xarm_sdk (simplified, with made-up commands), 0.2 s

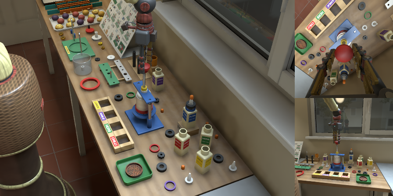R 660 -65 1160, 0 0 -100, 39 92 0, 45. Base. Camera 516 -1274 2001, 10 76 -64, 99 -12 1
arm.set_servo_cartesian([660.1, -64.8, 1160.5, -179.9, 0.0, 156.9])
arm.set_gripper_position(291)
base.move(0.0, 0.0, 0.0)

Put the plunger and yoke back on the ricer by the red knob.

arm.set_servo_cartesian([660.5, -65.0, 1148.9, -179.9, 0.0, 156.9])
arm.set_gripper_position(245)
base.move(0.2, 0.0, 0.0)
